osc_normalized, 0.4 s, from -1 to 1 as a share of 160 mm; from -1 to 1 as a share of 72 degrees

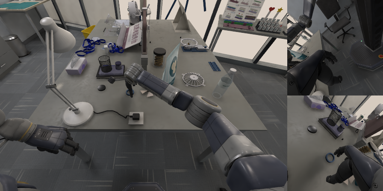R 639 83 89, 0 0 -100, 97 26 0, 78, tips 15 0 124, 24 93 126, 6 93 125, -10 40 66, -21 39 59. L 269 302 133, 0 0 -100, 0 100 0, 50, tips 15 -14 124, 23 -79 125, 6 -79 125, -10 -40 66, -21 -39 59. Base. Head 0 48. Camera 113 2 624, 67 0 -74, 0 -100 0

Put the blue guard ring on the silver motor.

[0.000, 0.000, 0.000, 0.000, 0.000, 0.000, -0.62, 0.000, 0.000, 0.000, 0.000, 0.000, 0.000, 0.000, 0.000, 0.000, 0.000, 0.000, 0.000, 0.000, 0.000, 0.000, 0.001, -0.001, 0.000, 0.000, 0.000, 0.000, -0.04, 0.000, 0.000, 0.000, 0.000, 0.000, 0.000, 0.000, 0.000, 0.000, 0.000, 0.000, 0.000, 0.000, 0.000, 0.000, 0.365, 0.067, -0.001, 0.000, 0.000]
